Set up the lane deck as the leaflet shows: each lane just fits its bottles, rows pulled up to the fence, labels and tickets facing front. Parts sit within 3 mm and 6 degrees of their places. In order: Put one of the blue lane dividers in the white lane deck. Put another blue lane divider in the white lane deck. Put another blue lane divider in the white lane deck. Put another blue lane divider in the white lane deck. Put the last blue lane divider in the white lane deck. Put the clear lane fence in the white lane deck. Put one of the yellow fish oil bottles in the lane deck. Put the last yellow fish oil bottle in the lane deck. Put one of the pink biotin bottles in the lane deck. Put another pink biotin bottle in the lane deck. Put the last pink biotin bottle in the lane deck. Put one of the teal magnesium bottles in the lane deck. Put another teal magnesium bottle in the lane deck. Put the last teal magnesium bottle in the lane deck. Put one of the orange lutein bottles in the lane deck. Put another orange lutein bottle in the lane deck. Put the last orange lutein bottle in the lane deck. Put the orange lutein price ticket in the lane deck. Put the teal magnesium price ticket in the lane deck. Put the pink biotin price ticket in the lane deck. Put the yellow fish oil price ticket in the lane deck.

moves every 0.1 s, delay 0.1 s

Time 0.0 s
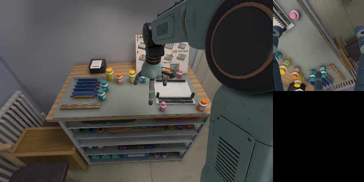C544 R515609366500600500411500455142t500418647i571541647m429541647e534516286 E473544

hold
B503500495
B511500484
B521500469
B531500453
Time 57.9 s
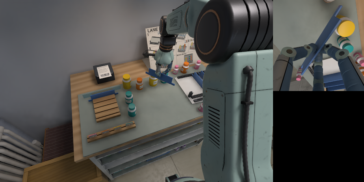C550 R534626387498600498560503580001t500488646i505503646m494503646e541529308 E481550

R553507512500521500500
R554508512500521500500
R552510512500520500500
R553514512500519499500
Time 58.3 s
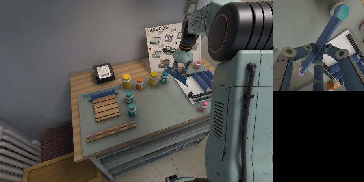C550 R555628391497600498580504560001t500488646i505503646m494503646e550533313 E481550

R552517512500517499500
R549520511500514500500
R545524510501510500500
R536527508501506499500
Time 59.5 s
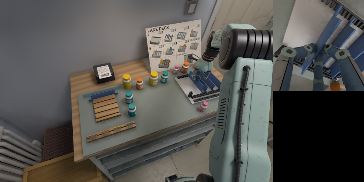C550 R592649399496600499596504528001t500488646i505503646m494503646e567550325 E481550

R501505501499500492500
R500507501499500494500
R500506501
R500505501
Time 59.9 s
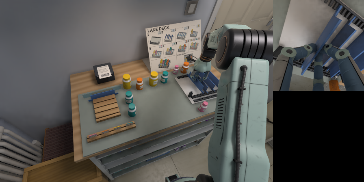C550 R593650400503600498596498528001t500488646i505503646m494503646e566551326 E481550

R499504502501500500500
R499504501502500500500
R500505499503500501500
R501505499503500501500m513493492
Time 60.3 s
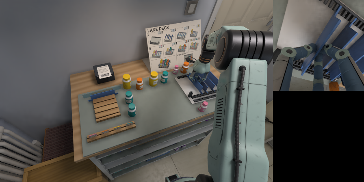C550 R592652400503600499596497528001t500488646i505503646m494503646e566551326 E481550

R501505499502500501500
hold
R500501500501500500500
hold
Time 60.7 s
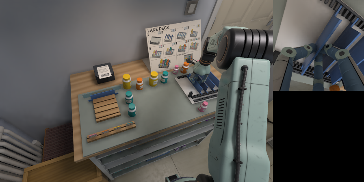C550 R593654400502600502596498528001t500488646i505503646m494503646e566550325 E481550

hold
Rt500509496i488493492m511494493
R501501500t500507497i490494494m509495495
Rt500504498i495497496m505498497
Rt500498500i504502499m496503500
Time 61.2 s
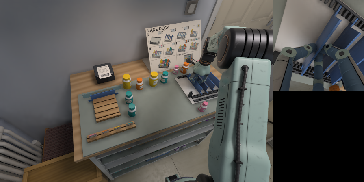C550 R593654400502600503596497528001t500488646i505503646m494503646e566550325 E481550

Rt500494500i510506500m491506500
Rt500494501i510506501m490506501
Rt500495500i509505501
Ri504502501m496502501
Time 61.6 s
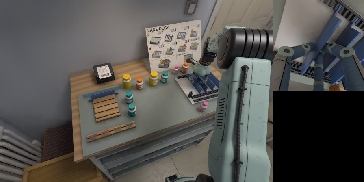C550 R593654400502600503596497528015t500483646i512507646m487508646e566550325 E481550

hold
Rt500500501
hold
Rt500501500
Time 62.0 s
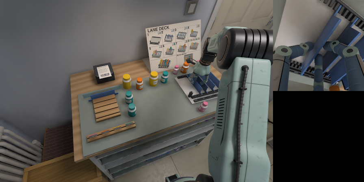C550 R593654400502600503596497528023t500480646i517510647m484510647e566550325 E481550

hold
hold
R500493500
R498485500t500497500i502501500m498501500
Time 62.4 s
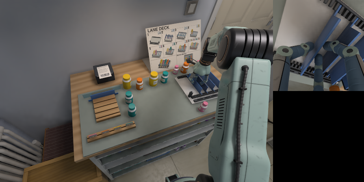C550 R593654400502600503596497528022t500481646i517510647m484510647e566550325 E481550

R492478499500499500500
R483476497500498500500
R468480494499496500500
R456485493499493500500
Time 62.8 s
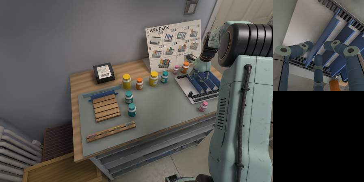C550 R589646399502600503596497529026t500479646i518510647m482510647e563545322 E481550

R449488492500488500500
R446490491500484501500
R446493491499481501500
R445494491499479501500
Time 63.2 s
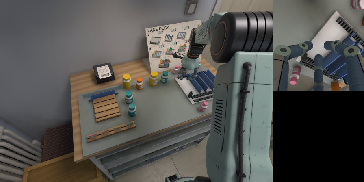C550 R568640396502600503589497545027t500478646i518511647m482511647e553538317 E481550

R445495491499479500500
R446496491499479500500
R445497491499478501500
R445498491499478501500
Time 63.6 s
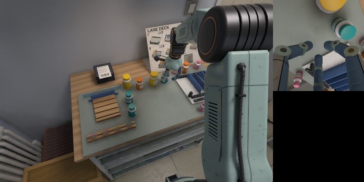C550 R544638392501600503571497571027t500478646i518511647m482511647e543534313 E481550

R445499491499478501500
R446499491499479501500
R446500491500479500500
R446500491500479500500
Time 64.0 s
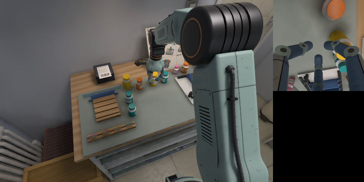C550 R519637388500600501543499590027t500478646i518511647m482511647e534533311 E481550

R445501491499478501500
R446502492499479501500
R445503492500478500500
R445504491500478500500
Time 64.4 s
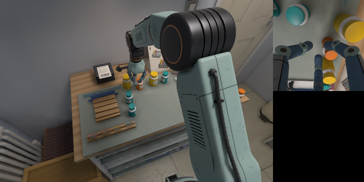C550 R495638384500600501512499599027t500478646i518511647m482511647e524536311 E481550

R445505491499479500500
R445506491499481501500
R446508492500484501500
R449509492500488500500
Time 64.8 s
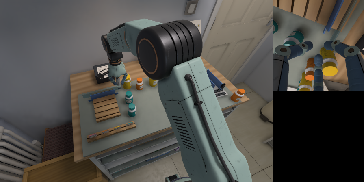C550 R471640380500600500481500598027t500478646i518511647m482511647e513542312 E481550

R455511493500492500500
R465512494500496501500
R478511496500498501500
R489510498
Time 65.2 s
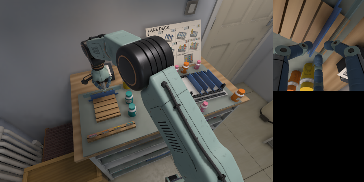C550 R454644378501600500468500595027t500478646i518511647m482511647e502551313 E481550

R495506500
hold
R500500500
hold
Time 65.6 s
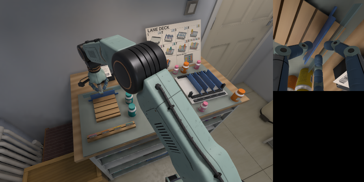C550 R449647377500600500467500594027t500478646i518511647m482511647e500554314 E481550

R501501500
R501508501
R501516502
R501519502
R500516501
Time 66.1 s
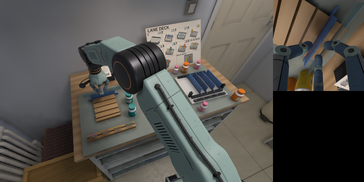C550 R449651377500600500467500594027t500478646i518511647m482511647e500555314 E481550

R500509500
hold
hold
Rt500505500i495497500m504497500
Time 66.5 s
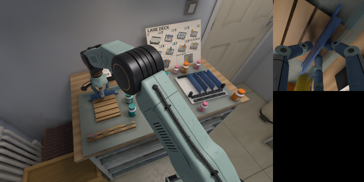C550 R449655377500600500467500594027t500478646i518511647m482511647e499557315 E481550

hold
Ri495497500m504498500
Rt500505500i495497499m505498500
Ri495497499m505498500
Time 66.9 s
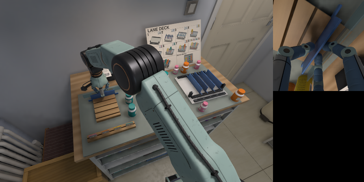C550 R449655377500600500467500594017t500483646i514508647m486508647e499557315 E481550

Rt500505500i495497500m505497500
Rt500505500i496498500m505497500
Rt500499500i496498500m505497500
Rt500499500i495497500m505497500
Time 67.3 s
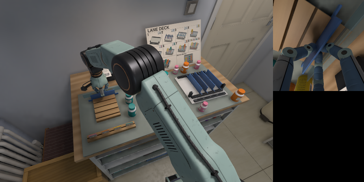C550 R449655377500600500467500594006t500487647i509505647m491505647e499557315 E481550

Rm505497499
Rt500507498i495497497m505497497
Rt500511496i491495493m510494493
Rt500514494i487493490m514492490
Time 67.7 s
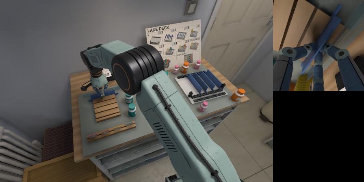C550 R449655377500600500467500594003t500487647i506504647m493504647e499557315 E481550

hold
hold
R500493500t500511494m512492491
R501486501
R505477501500501500500
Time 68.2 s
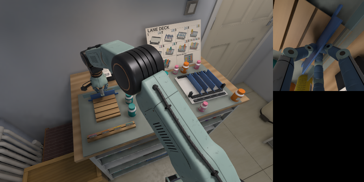C550 R449654377500600500467500594001t500489647i506504646m494504646e499556315 E481550

R512471502500502500500
R526470503500505500500
R538472505500509500500
R545474507500514500500
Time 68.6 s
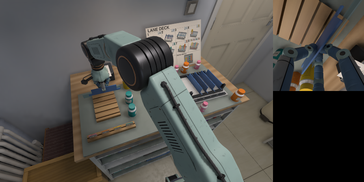C550 R455643378500600500471500596001t500489646i506504646m494504646e504549313 E481550

R548479507499518499500
R550483507499520499500
R550486507499521500500
R552488507499522500500
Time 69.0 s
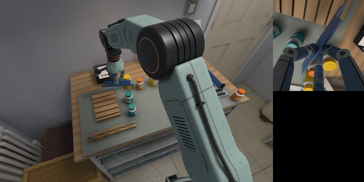C550 R475634381500600500495500600001t500489646i506504646m494504646e516539310 E481550

R552490507499523499500
R551491507499522499500
R551492508499522500500
R553493508499522500500
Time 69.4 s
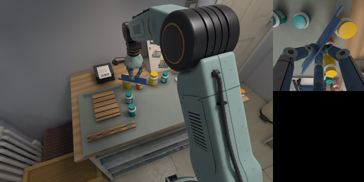C550 R498629384499600499529502596001t500489646i506504646m494504646e526533309 E481550

R553495508499522499500
R552496508500522499500
R551497507500522500500
R553498507500522500500
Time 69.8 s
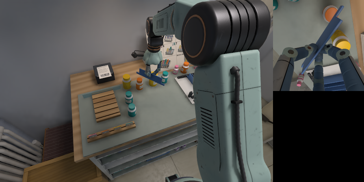C550 R521626387498600498559503581001t500489646i506504646m494504646e536531309 E481550

R553499508499522500500
R552500508499522500500
R552502508500521500500
R552504508500519500500
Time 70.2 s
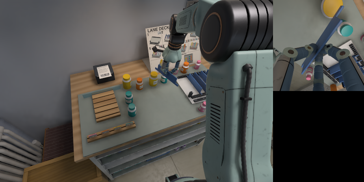C550 R544626391497600498583504556001t500489646i506504646m494504646e545531310 E481550

R551507507500518499500
R550511507500514499500
R547516507500509500500
R534523505500505500500
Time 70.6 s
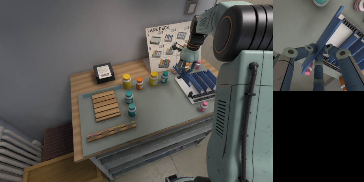C550 R564628393496600499594504535001t500489646i506504646m494504646e554535314 E481550

R520529503
R509531502
R503531501
R500524500
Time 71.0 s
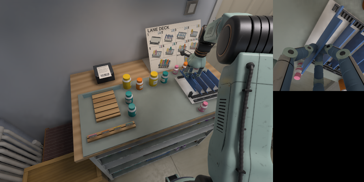C550 R578641395496600498596505528001t500489646i506504646m494504646e560541320 E481550

R499516500
R500507500
hold
hold
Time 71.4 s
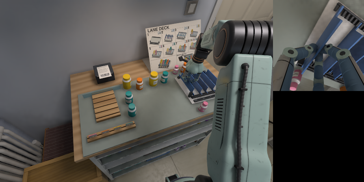C550 R578648395496600499596504528001t500489646i506504646m494504646e560544322 E481550

hold
R500503499498500497500
R500506499497500494500
R499506501497499496500
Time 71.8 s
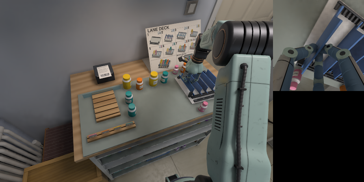C550 R578649395499600497596502528001t500489646i506504646m494504646e560544322 E481550

R499505502
R500505502501500500500
R500504502
R500504500502500500500
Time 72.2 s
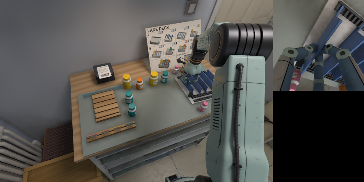C550 R578652396501600496596500529001t500489646i506504646m494504646e559546324 E481550

R500505499503500501500
R500506498503500501500
R500505498502500501500
hold
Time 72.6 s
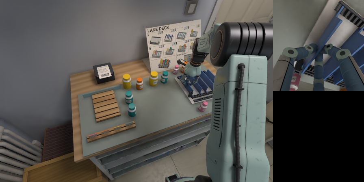C550 R578654395500600499596500529001t500489646i506504646m494504646e559546323 E481550

R500501500501500500500
hold
hold
R500501500t500509495i490493493m511493493
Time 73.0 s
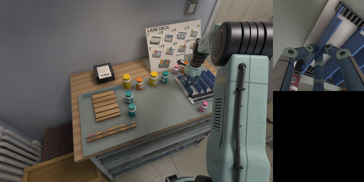C550 R578654395500600501596500529001t500489646i506504646m494504646e559545323 E481550

R501501500t500506497i494496496m507496496
Rt500502499i498498499m502498499
Rt500499500i501501500m499501500
Rt500497500i502502500m497501500
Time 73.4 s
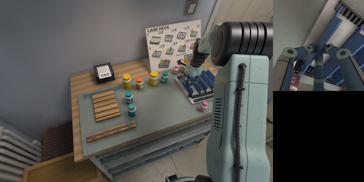C550 R578654395500600501596500529002t500488647i506504646m494504646e559545323 E481550

Rt500495500i504502500m496502500
Rt500492500i508504500m492504500
Rt500494500i508504500m492504500
Rt500498500
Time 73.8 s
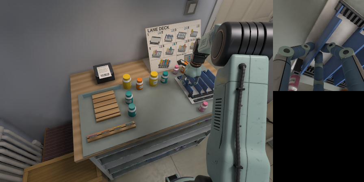C550 R578654395500600501596500529015t500481647i511507646m488507646e559545323 E481550

hold
hold
hold
hold
R500493500
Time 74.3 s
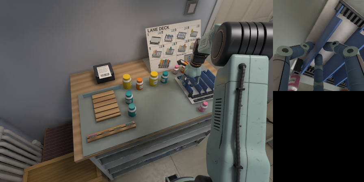C550 R578654395500600501596500529022t500481647i516510646m484509646e559545323 E481550

R499485500t500498500i503501500m498501500
R494477500
R486473499499499500500
R472474497500496500500
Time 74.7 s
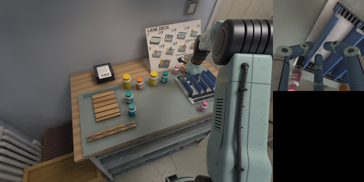C550 R577648395500600501596500529025t500479647i518510646m483510646e558542321 E481550

R460479496500492500500
R452482495500488500500
R449486495499484500500
R447490495499481500500
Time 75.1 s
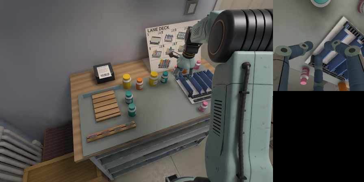C550 R561638394500600501592499540027t500479647i519511646m482510646e551536316 E481550

R447492496500479501500
R446493495500478501500
R447495495499478500500
R447497495500479500500
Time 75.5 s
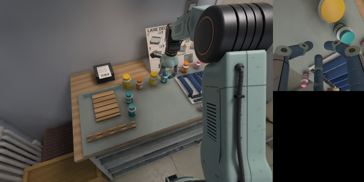C550 R538634392500600501575500566027t500479647i519511646m482510646e541533313 E481550

R447498495500479501500
R447499495500479501500
R447500496500478501500
R446502495500478500500
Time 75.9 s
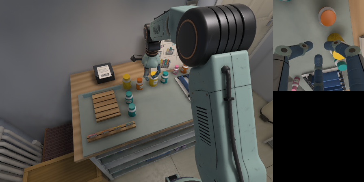C550 R514633390500600500550500586027t500479647i519511646m482510646e532534312 E481550

R447503495500479500500
R447504496500479501500
R447505496499479501500
R447506495500479500500
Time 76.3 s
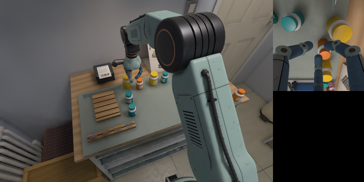C550 R491635388500600500519500598027t500479647i519511646m482510646e522538313 E481550

R446507495500478500500
R447509495500479501500
R448512496500481501500
R450515496500484501500
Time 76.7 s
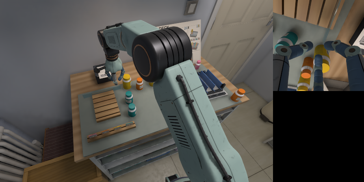C550 R467638386501600500487500599027t500479647i519511646m482510646e510547315 E481550

R453517496500488501500
R461520496500493501500
R471520498501496500500
R483517499501498500500
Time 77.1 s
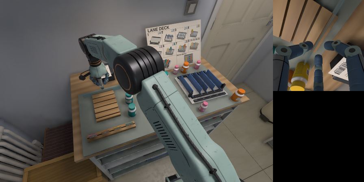C550 R447645384500600499469501595027t500479647i519511646m482510646e499560317 E481550

R492513499
R498507500500500501500
hold
hold
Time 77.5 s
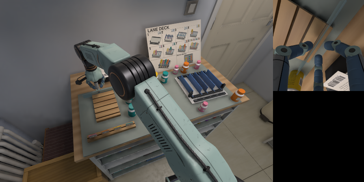C550 R442651384500600500467500594027t500479647i519511646m482510646e495566318 E481550

hold
R500507500
R501514500
R501516501
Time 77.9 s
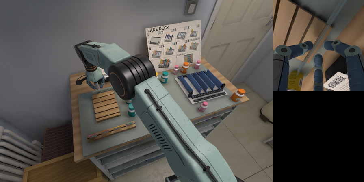C550 R443652384500600500467500594027t500479647i519511646m482510646e495566318 E481550

R500513501
R500508500
hold
R500500500
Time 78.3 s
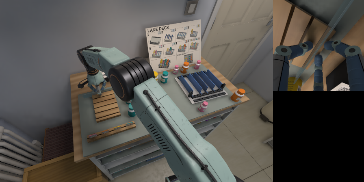C550 R443658384500600500467500594027t500479647i519511646m482510646e495568319 E481550

Rt500505500i497498500m504498500
hold
Rt500505500i497498500m504498500
Rt500505500i496498500m504498500
